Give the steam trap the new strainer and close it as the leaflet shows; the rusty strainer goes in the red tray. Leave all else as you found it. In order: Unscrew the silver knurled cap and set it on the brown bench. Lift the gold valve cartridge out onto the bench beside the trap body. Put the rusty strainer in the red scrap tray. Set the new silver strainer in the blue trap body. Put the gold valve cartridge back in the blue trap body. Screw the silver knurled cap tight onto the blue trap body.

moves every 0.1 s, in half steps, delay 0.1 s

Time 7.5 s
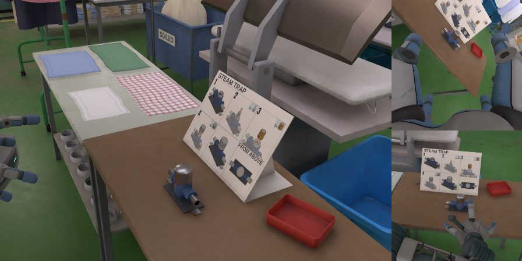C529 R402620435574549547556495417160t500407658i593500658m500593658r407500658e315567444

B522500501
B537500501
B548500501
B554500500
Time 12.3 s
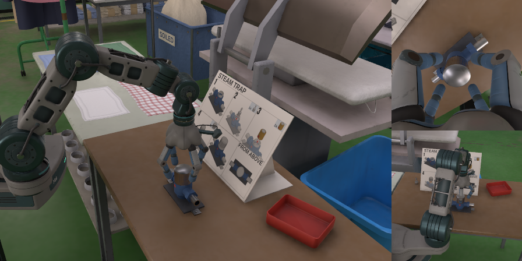C529 R491671501499600500416499446078t500451657i548500657m500548657r452500657e429577480

R500506500499500498500t500513498i482500496m500482496r518500496
R500500500t500497502i506500502m500506502r494500502
Rt500502502i499500502m500499502r501500502
Rt500502501i505500502m500505502r495500502
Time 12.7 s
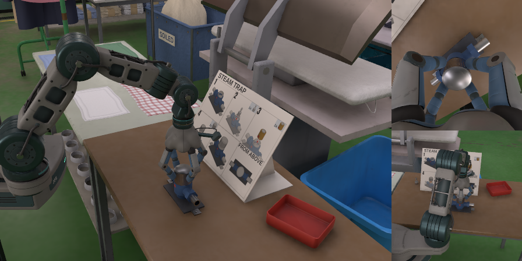C529 R491673501500600500416500446060t500459657i538500656m500538656r462500656e429577480

Rt500505500
Rt500505500i502500500
Rt500505500m500501500r499500500
Rt500505500
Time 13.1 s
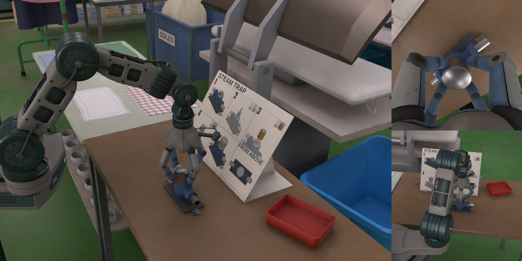C529 R491673501500600500416500446058t500464657i541500657m500541657r459500657e429577480

Rt500502500
Rt500506498i490500498m500490498r510500498
Rt500514494i476500492m500477492r523500492
Rt500523489i465500484m500465484r535500484
Rt500524488i468500484m500466483r532500484
